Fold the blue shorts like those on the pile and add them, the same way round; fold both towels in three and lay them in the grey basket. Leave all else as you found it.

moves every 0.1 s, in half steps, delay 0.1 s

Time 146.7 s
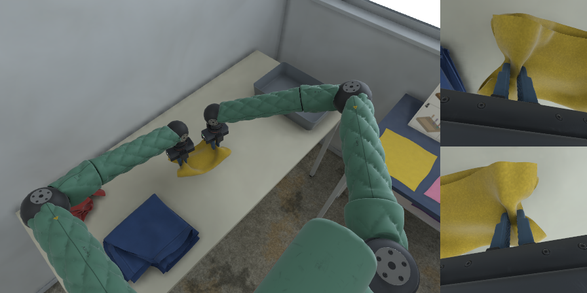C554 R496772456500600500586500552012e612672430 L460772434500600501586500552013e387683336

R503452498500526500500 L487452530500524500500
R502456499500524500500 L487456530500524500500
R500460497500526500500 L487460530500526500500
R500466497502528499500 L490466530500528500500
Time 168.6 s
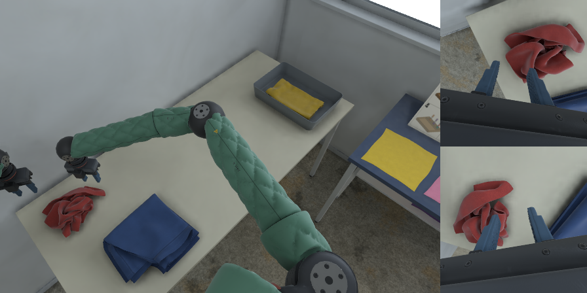C554 R372763406500600500600500492045e495672407 L317756388500600500597500526045e335678263

hold
hold
hold
R500504500500498500500 L502506499500504500500
R498514501500496500496 L500516500500512500500
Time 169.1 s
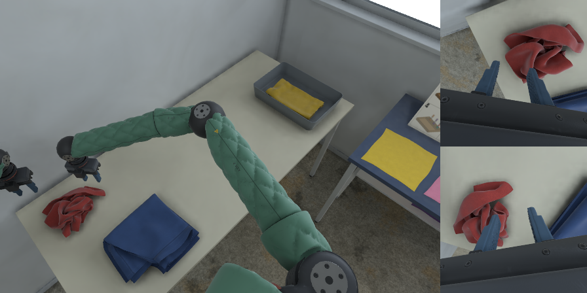C554 R372763406500600500600500492045e495672407 L317756388500600500597500526045e335678263

R496524501498496501500 L498528501500520500500
R494528502498494501495 L498532501500526500497
R494530505500492500500 L498538501500528500500
R494530502500492500500 L498538501498528501500e515528536
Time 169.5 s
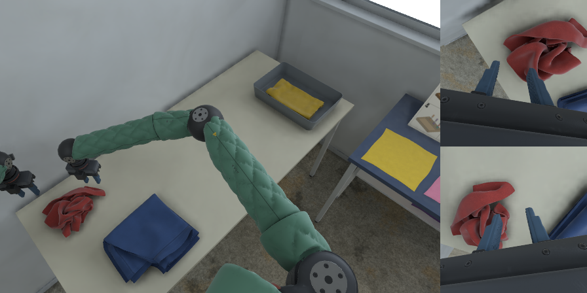C554 R371768407500600500600500495039e494676406 L317762389500600500599500512042e335681264

R494532502501494502500 L497536500498528501500
R494530502501492502496 L498536501500530500500
R495530504500492500500 L498538501500528500500
R492532503500494500500e469536476 L497536502501528502500
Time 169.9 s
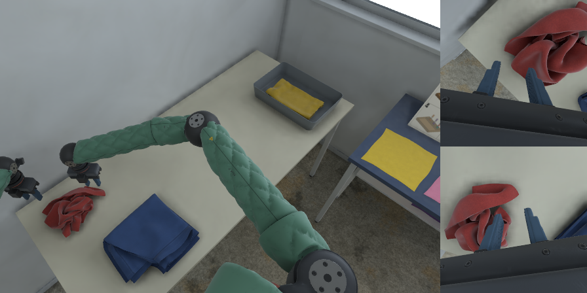C554 R369776408500600500600500501035e491681404 L315771389501600500600499490042e336685266

R492532503501494502500 L497536502501528502500
R492530503501492502496 L497536500500528500497
R495532504500492500500 L498536501500528500497
R495528504500494500500 L498536501500528500497
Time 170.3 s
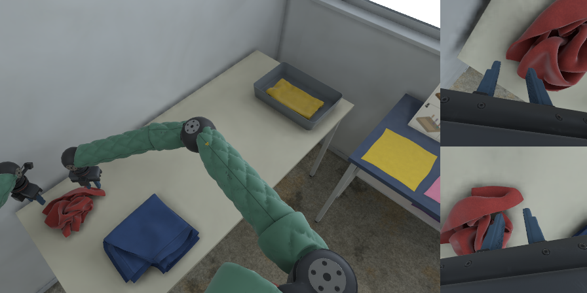C554 R366784409500600500600500507031e488686402 L314780390500600500595499469042e337690268

R496524501500494500500 L500528500500524500500
R497516500 L500518500501516502500
R502506499501498502500 L502508499501508502500
R503498500
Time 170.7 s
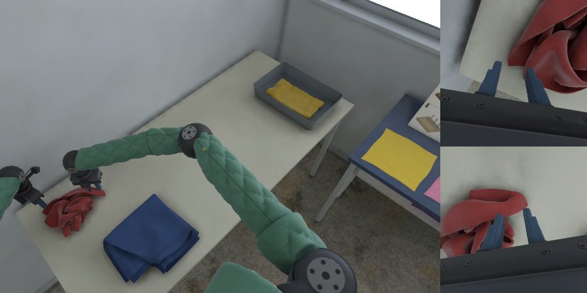C554 R365790409500600499599500511031e485691400 L313787390500600500588499453039e338694270

hold
hold
hold
hold
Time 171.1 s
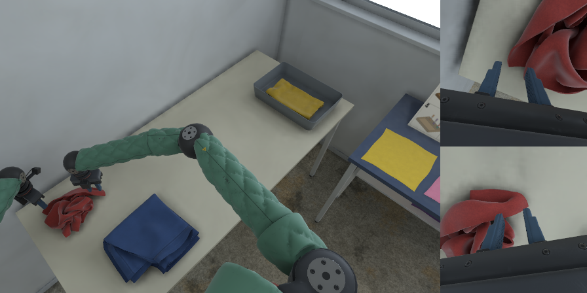C554 R365790409500600500599500511031e486691400 L313787390500600500588500452039e338694270

R503500500 L500502500e514512532
R502506499 L498508501500502500500
R502512499 L496512505500504500500
R502516499 L496520505500506500500
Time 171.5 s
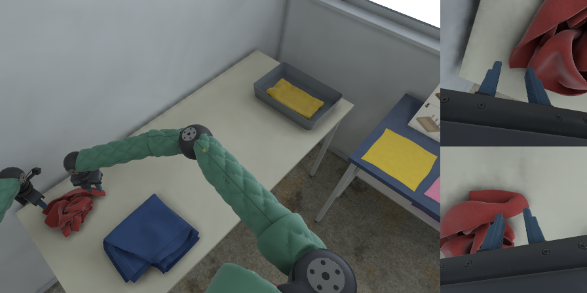C554 R365791409500600500599500511031e485692400 L313789390500600500587500451039e339694271

R502518499e473530478 L498524504500506500500
R502520499e472528476 L498522501500506500500
R502518499 L502520499
R503518498 L503522498
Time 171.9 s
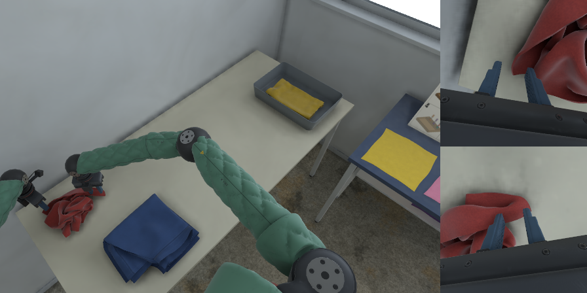C554 R364796409500600500599500511031e484694399 L311795391501600500585499448039e340698273

R503518498 L504524499
R503518500 L503522500
R503514500 L502516499
R503510498500500500497 L502512499
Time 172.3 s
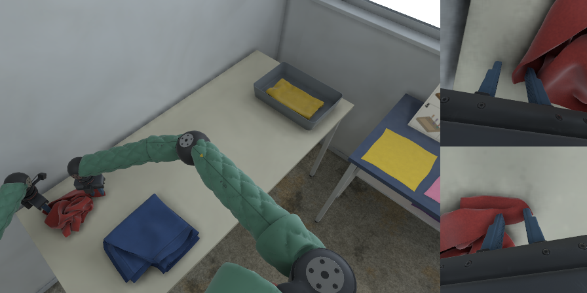C554 R364801410500600500599500511031e483697398 L312801391501600500585499448039e341701274

R503508498
hold
hold
hold
hold
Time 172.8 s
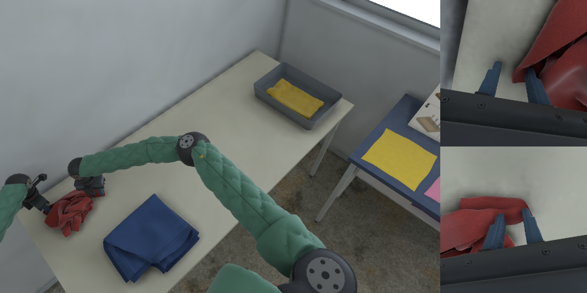C554 R364801409499600500599501511028e483698397 L312802391501600500585499448039e342702275

hold
R504506499500500503500
R506504498499500508500
R506502498497500510500
R504502499497500510500 L503500500
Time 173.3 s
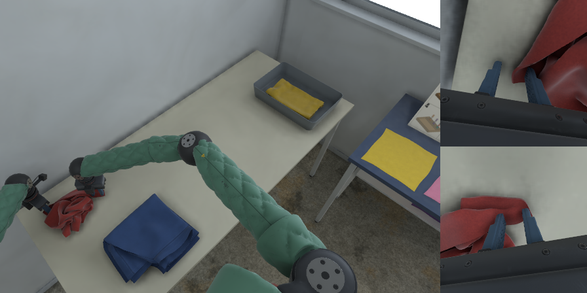C554 R364801409495600500599505511028e485698399 L312802391501600500585499448040e342702275

hold
L503498498
hold
hold
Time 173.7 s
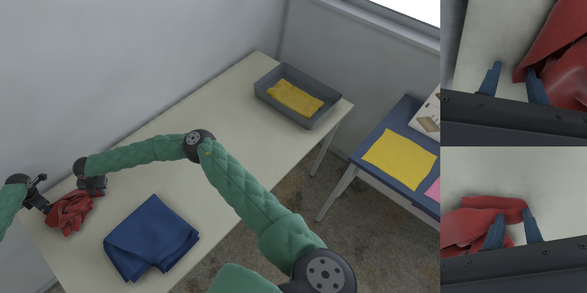C554 R364801409491600499599509511028e488699401 L312802391501600500585499448039e342702275

R503502498500500500497 L503498498500500503494
R502502499500500500493 L506498498500500503489
L508500497
R502502499500500500497 L506500495500500500495
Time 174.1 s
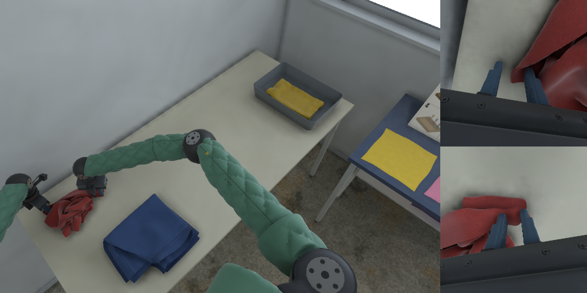C554 R364801409491600499599509511021e488699401 L312802391500600499585499448028e342702275

hold
R502502499500500500495 L505500496500500500496
R499502498 L506498495
R500502497499500498496 L506498495501500502494
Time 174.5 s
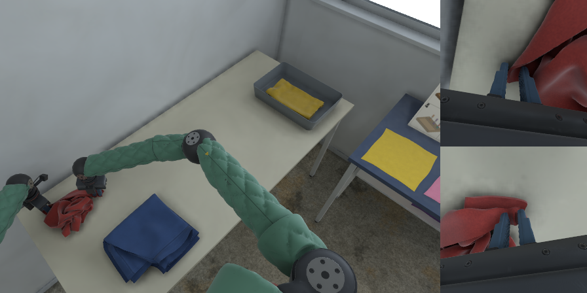C554 R364801409490600499599510511014e488699400 L313802391501600499585499448019e342702274

R500502497 L505500496
R502502499500500500497 L505500496500500500497
R502502499 L506500495
R502502499502500499497 L506500495500500500497
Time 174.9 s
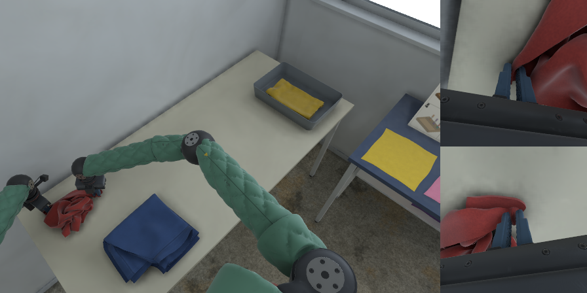C554 R363801409491600498599510511009e487699400 L313802390500600500585500448010e341702273

R500502497 L508498497
R500502497
R500502497 L505500496
R500502497 L506500495
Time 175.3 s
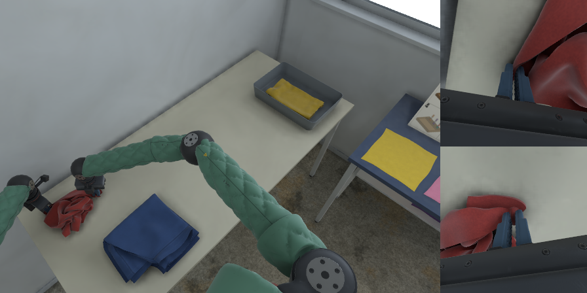C554 R362801409491600499599509511008e486699399 L314802390501600500585499448005e341702273

hold
R502502499
hold
hold
R504490499499498498500 L503486498498504501500e511502524
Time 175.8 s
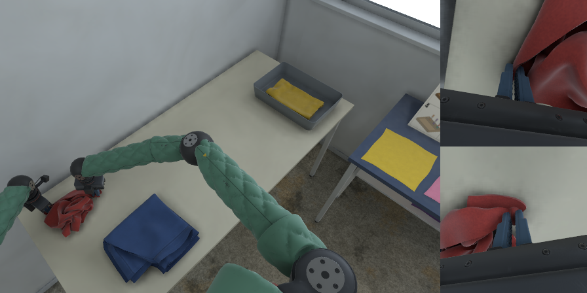C554 R362801409491600499599509511008e486699399 L314802390501600500585500448005e341702272

R504474499500494497500e479500486 L503470498498508501500e507494520
R506454501501490494500e479486488 L503450498500512500500e505488514
R507436500501488494500e483480490 L503434498500516500495
R510432500501488494500e481484492 L504428495500520500500
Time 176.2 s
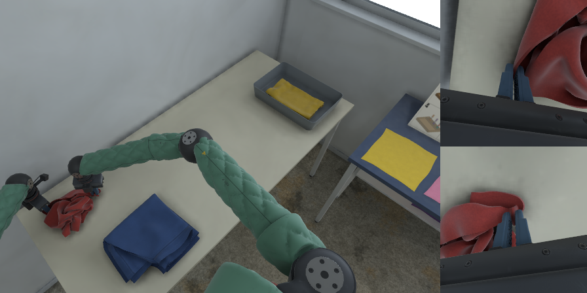C554 R362797409494600499599507515008e485695400 L314797389500600499582499443005e339698271

R511434502501488492500e480484487 L505432496500520500500
R510436503502488493500e482486489 L506436498500518500500
R508436504502488496500e486482491 L506436498500516500500
R509436506500490497500e490480493 L506436498501512502500
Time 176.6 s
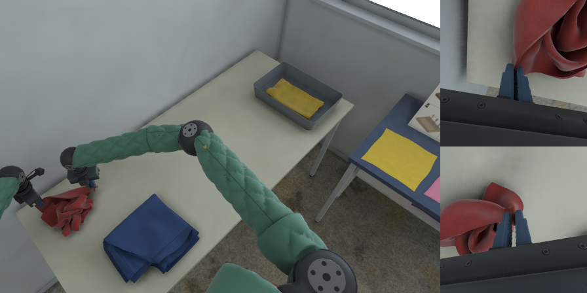C554 R364783410498600500597502524008e486687401 L315783389500600500573500432003e337691268

R511434504502490499500 L507434500501510502500
R514436505503490500500 L512434499501510502500
R513434508501492502500 L513432500501510502500
R516436508501492502500 L516434501501510502500
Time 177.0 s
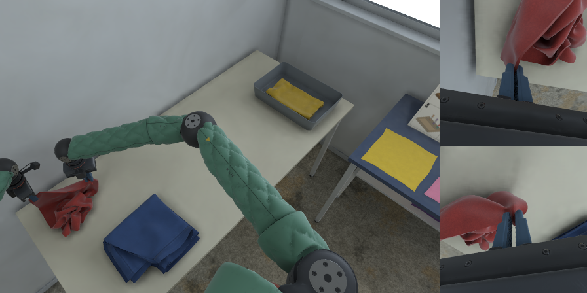C554 R365769411499600501595500532007e489679403 L316770389499600501567501426003e336684265

R516438508501490502500e499478498 L517436502501510502500
R517436510503490500500e499478498 L518436501503510500500e505482516
R518434511503490500500e500484500 L521436502502510499500e502476516
R520434510500490500500e503484500 L522434503501510502500
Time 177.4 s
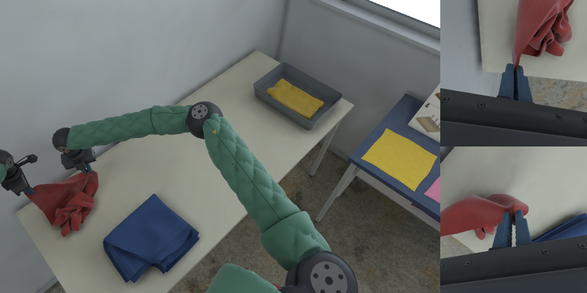C554 R368756413498600503592501539007e494671406 L319756389498600502562503421003e334679262

R524440512500492500500e503486500 L525440504501510502500
R522440513503492500500 L525438504501510502500
R521440512503492500500 L526440505501508502500
R520452510501492502500 L522450503500506500500
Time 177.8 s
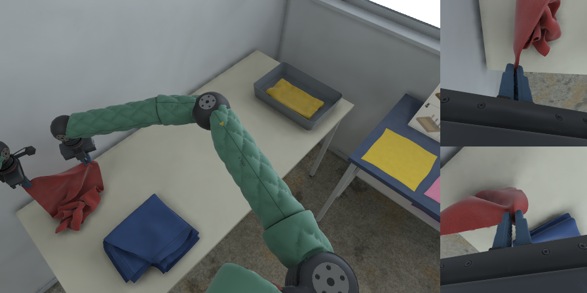C554 R372743416498600504589500545007e499663408 L324743390498600504556504417003e334672261

R514462509500494500500 L518462501500506500500
R510480503 L511480502
R506492501500500500500
hold
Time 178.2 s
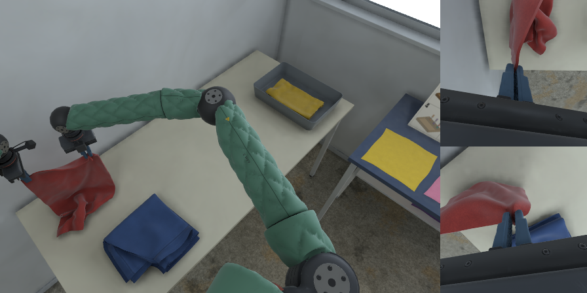C554 R375735417497600504587500549007e503659409 L327735391498600504552505415003e334670261

R503498500
hold
hold
R506494498 L505494496
